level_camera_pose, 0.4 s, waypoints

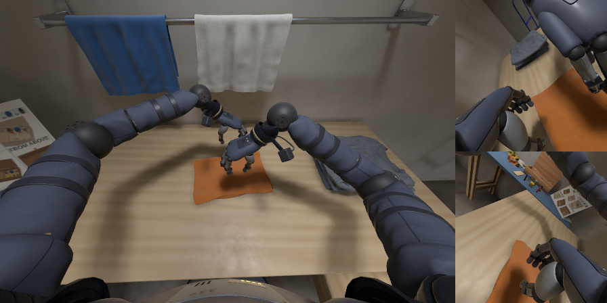R 34 425 290, 0 100 0, -99 0 -12, 33, tips 15 22 124, 21 71 125, 4 71 126, -13 71 122, -27 73 109. L 17 445 449, 0 100 0, -99 0 -10, 60, tips 15 -9 124, 21 -84 125, 4 -84 125, -12 -85 122, -28 -87 110. Base. Head 0 49. Camera 1389, 0 75 66, 100 0 0
R508606322500600500401500488033t500500500i500500500m500500500r500500500l500500500 L504611362500600500401500490060t500500500i500500500m500500500r500500500l500500500 B500500500 E500500

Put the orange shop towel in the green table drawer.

R506639323500600500401500488060t500487500i500514500m500514500r500514500l500514500 L501640361500600500401500488060
